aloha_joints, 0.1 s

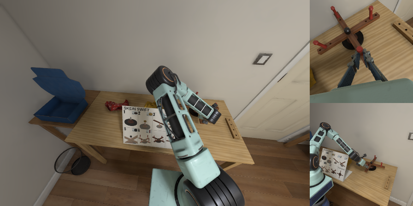R joints -33 66 -60 131 -40 -50 75, 524 -178 117, 59 -21 -78, -33 -95 1, 14. Torso joints 392. Base. Camera 0 144 779, 68 8 -73, 11 -99 0
[-0.574, 1.145, -1.044, 2.281, -0.704, -0.878, 1.307, 0.10, 0.392, 0.000, 0.000, 0.000]

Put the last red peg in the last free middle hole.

[-0.569, 1.157, -1.034, 2.277, -0.690, -0.881, 1.302, 0.00, 0.392, 0.000, 0.000, 0.000]
